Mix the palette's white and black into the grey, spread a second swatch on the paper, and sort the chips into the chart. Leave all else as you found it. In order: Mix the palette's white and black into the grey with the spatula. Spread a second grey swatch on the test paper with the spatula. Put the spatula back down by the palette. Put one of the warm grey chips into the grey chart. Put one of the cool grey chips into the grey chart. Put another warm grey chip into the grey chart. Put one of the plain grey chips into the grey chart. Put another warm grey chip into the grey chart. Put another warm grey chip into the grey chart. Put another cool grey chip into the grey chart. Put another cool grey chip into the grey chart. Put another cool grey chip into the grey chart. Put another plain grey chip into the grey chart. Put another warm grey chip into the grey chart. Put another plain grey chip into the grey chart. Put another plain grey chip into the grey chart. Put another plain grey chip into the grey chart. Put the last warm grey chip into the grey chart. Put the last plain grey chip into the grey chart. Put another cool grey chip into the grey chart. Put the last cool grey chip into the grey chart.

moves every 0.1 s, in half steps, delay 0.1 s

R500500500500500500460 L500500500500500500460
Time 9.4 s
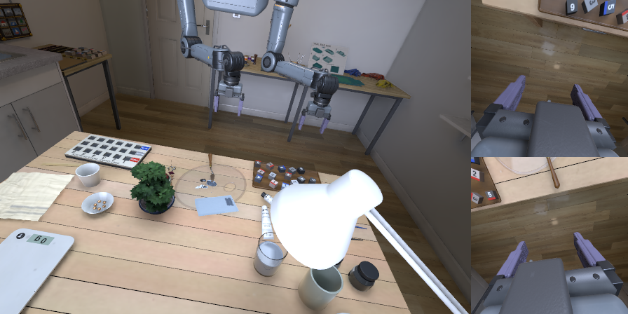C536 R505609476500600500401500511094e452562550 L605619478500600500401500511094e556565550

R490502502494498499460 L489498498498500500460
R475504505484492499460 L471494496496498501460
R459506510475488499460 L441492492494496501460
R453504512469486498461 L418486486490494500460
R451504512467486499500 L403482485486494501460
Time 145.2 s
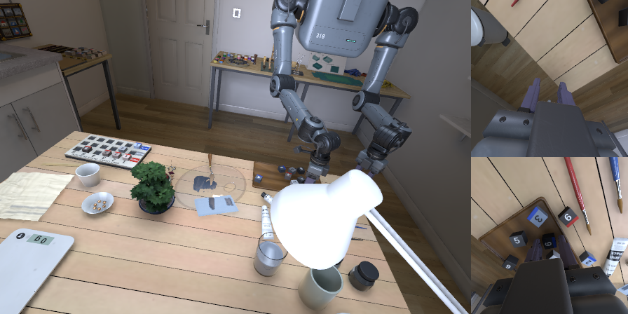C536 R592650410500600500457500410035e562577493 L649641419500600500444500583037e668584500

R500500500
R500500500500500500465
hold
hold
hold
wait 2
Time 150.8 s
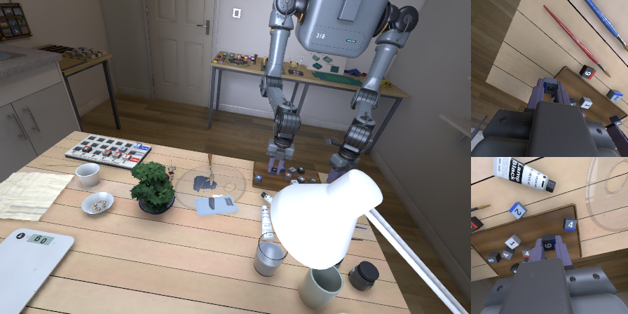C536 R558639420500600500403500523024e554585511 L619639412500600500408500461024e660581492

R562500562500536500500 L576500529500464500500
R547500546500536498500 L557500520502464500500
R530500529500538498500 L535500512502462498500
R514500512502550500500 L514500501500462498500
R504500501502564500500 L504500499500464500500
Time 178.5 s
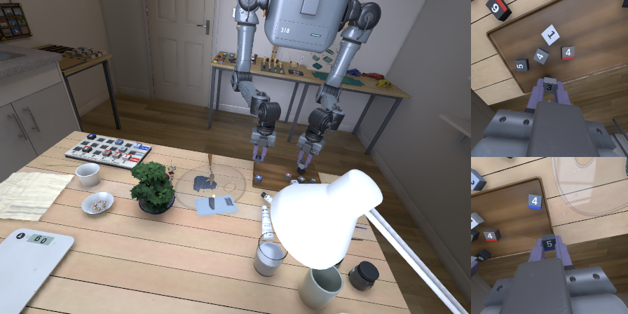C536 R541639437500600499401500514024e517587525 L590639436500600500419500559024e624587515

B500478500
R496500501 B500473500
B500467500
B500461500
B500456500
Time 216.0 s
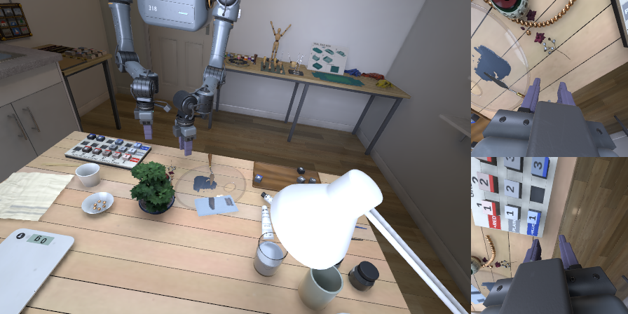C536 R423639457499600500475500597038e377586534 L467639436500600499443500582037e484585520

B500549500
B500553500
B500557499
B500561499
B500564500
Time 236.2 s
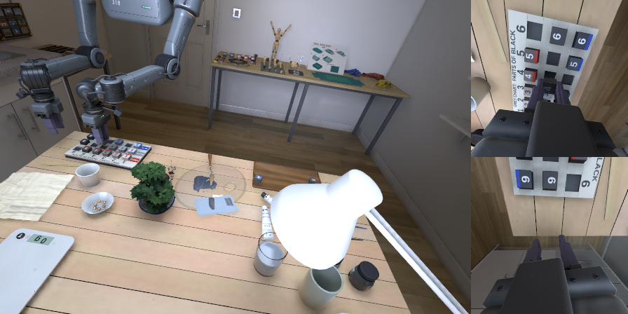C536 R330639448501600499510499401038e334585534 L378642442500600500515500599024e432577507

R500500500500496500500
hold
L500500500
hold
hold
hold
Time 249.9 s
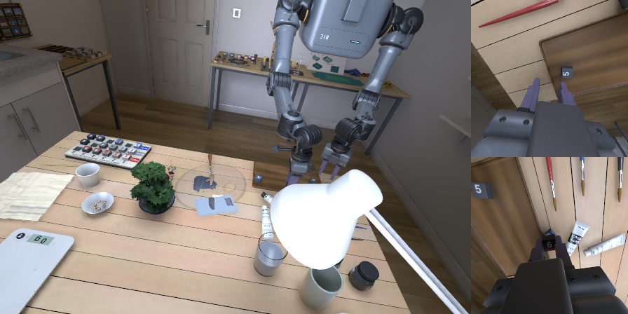C536 R567639400502600499481499402024e556574487 L610639421501600500415501553038e662581493

R470500502500528502500 L472500503500482500500
R490500500 L492498500498492500500
R500500500500502500500 L500500500
hold
hold
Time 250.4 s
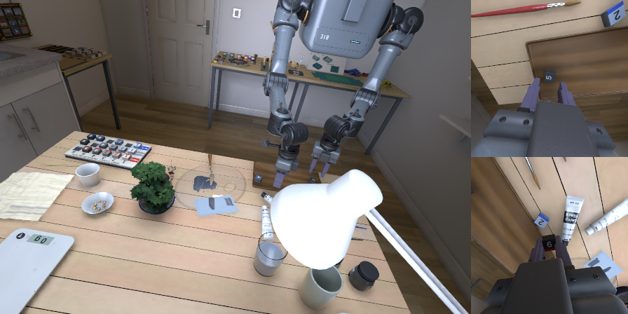C536 R559639401501600499462499408024e554576489 L603639422501600499409501541038e659580491

hold
hold
hold
L500514500e500496490
L498528500
L500534498500498500500
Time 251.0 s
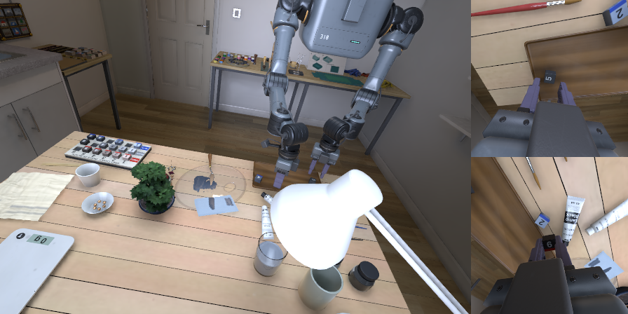C536 R559639401501600499462499408024e554576489 L603642422501600499409501542038e659580490

L500538500
L500534500
L500526500
L500514500
hold
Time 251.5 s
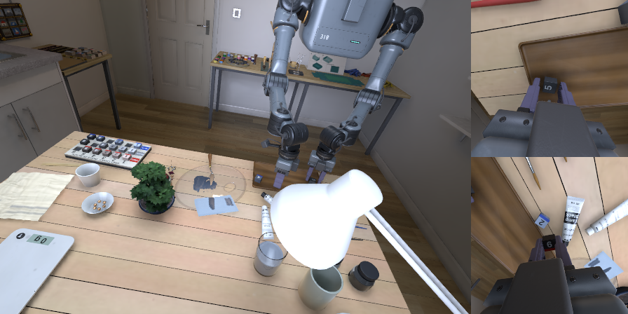C536 R559639401501600499462499408024e554576489 L603650422501600499409501541038e661579488

hold
L500500500500500500462
hold
hold
hold
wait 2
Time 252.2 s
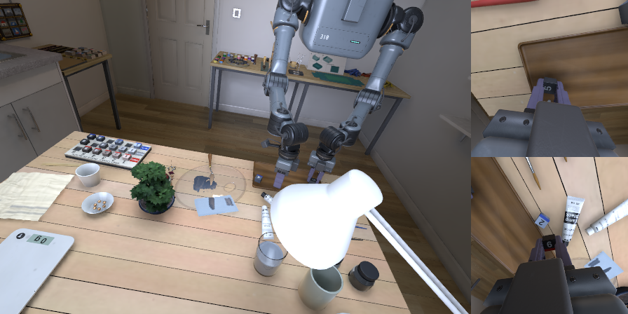C536 R559639401501600499462499408024e554576489 L603650422501600499409501541024e661579487

R500500500500504500500 L500496500
R500500500500522500500 L500482500
R502500500500540500500 L500466500
R513500504500544500500 L508454500
R528500509500540500500 L522452498500502500500
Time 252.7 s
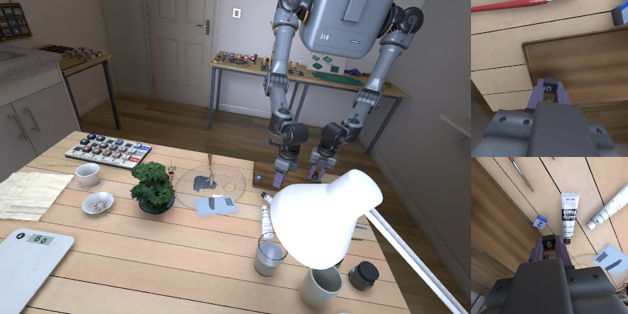C536 R560639401501600499440499420024e555576490 L603643422500600499409501541024e660580490

R552500516500538500500 L552468494502516500500
R571500521500536500500 L580490492502530500500
R584500524500536500500 L598500491500536500500
R589502525500536500500 L602500490500536500500
R584500524500536500500 L598500489500536498500
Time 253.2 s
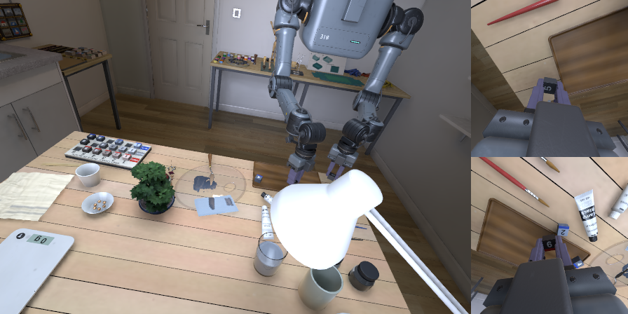C536 R577639406500600498418499443024e561579495 L622639420500600499420500560024e664583495

R571500521500538500500 L589500489500538498500
R554500516500538498500 L568500491500538500500
R535500512500536498500 L544500493500536500500
R513500504500542500500 L520500498500536498500
R502500500500548500500 L506500499500536498500
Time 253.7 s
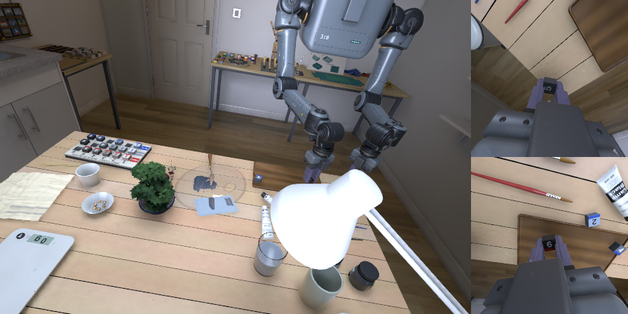C536 R592639411500600498403500477024e567580498 L641639418500600499447501585024e668584498

R500498498500550500500 L500500498500536500500
R500500500500546500500 L498500500502534500500
R500500500500528500500 L498500500500520500500
L498500500500506500500
hold
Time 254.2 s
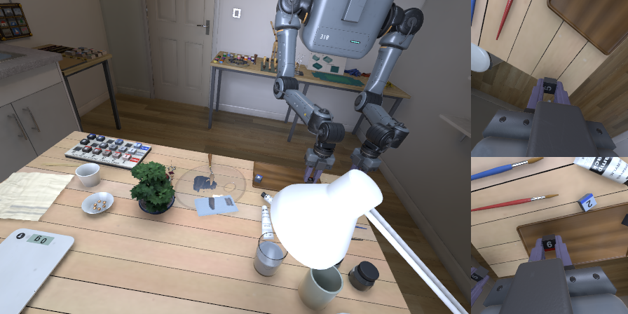C536 R592639410499600499401500514024e568580498 L641639418500600499471501596024e668584496

hold
hold
B500497500
B500493500
B500488500
B500483500
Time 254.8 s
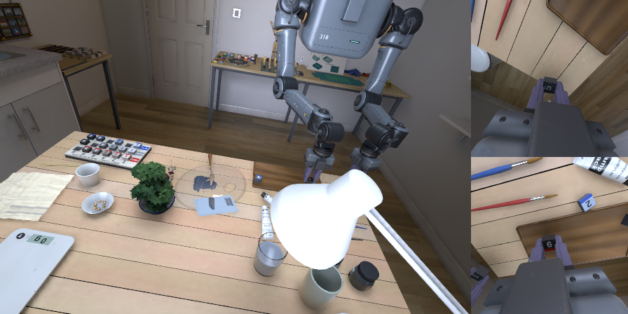C536 R591639410499600499401500513024e566580498 L640639418500600499471501596024e667584496

R498500500 B500478500
B500473500
B500468500
B500464500
B500460500
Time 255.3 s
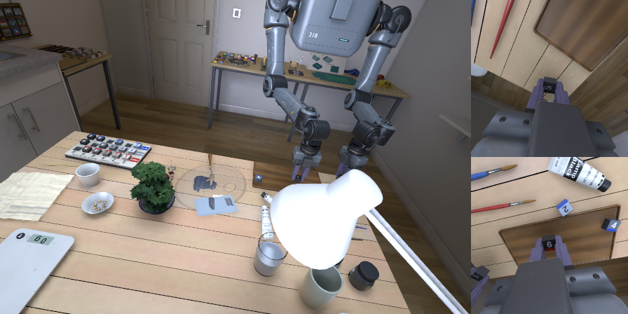C536 R578639412499600499401500513024e553580500 L627639420500600499471501596024e653584497

B500456500
B500452500
B500449500
B500445501
B500442501
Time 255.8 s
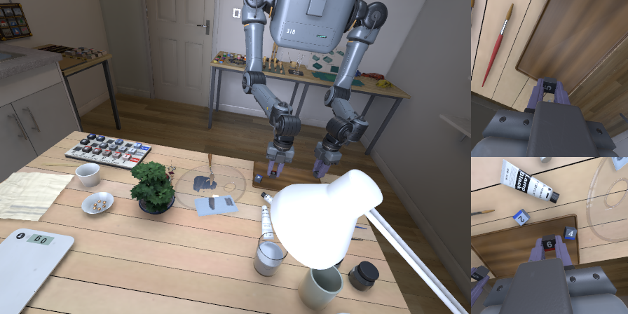C536 R553639414499600499401499513024e528580502 L601639422500600499471501596024e628584500

B500439500
B500436500
B500434500
B500433500
B500431500
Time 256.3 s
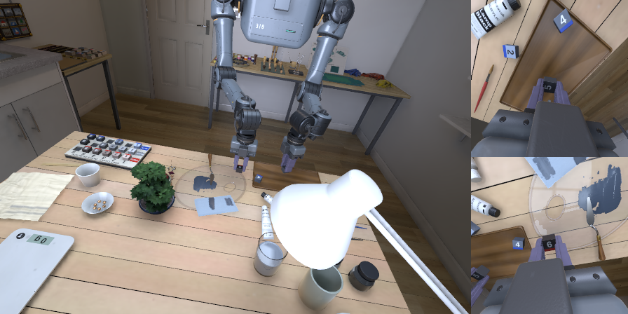C536 R518639418499600499401499513024e494580505 L567639426500600499471501596024e594584503

B500429500
B500428500
B500428500
B500427500
B500427501
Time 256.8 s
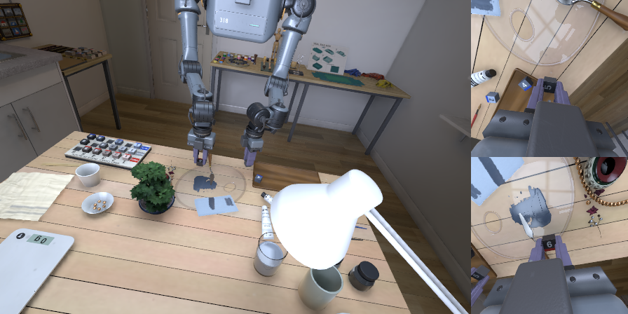C536 R478639422499600499401499513024e454580509 L527639430500600499471501596024e554584507

B500428501
B499429500
B499430500
B500431500
B500432500
